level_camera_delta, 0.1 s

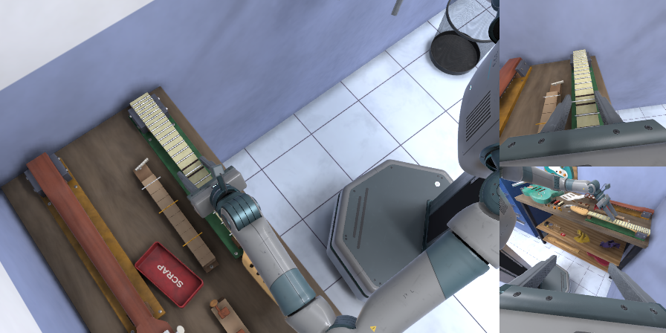R 293 1039 838, -30 67 -68, -87 9 48, 128. L -139 1233 472, -48 61 63, 80 0 61, 57. Base. Camera 1318, 0 93 36, 100 0 0

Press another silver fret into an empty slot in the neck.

R500500500500500500500 L504502501500500500490 B500500500
